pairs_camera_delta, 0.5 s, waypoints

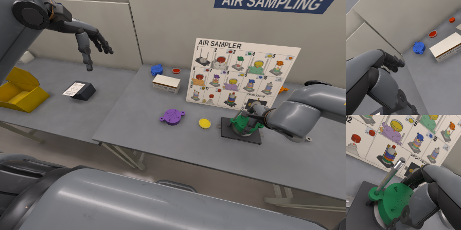R 320 32 498, -1 53 85, 48 -74 47, 80, tips 16 -3 124, 28 95 127, 6 92 125, -14 43 56. L -267 -207 418, 0 58 82, -21 80 -57, 96, tips 17 13 122, 29 -106 123, 6 -107 125, -18 -107 121. Base. Camera 496, 0 -58 -81

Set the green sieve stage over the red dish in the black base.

R: position x=+0 y=+10 z=+15 rotation rx=+0.1 ry=+0.1 rz=+0.0 grip=-15 thumb thumb_x=+0 thumb_y=+4 thumb_z=+0 index index_x=+0 index_y=+0 index_z=+0 middle middle_x=+0 middle_y=-4 middle_z=-1 ring ring_x=+0 ring_y=+0 ring_z=+0 | L: position x=+1 y=+0 z=-1 rotation rx=-0.2 ry=-0.1 rz=-0.5 | base forward=+0 left=+0 turn_left=+0.0
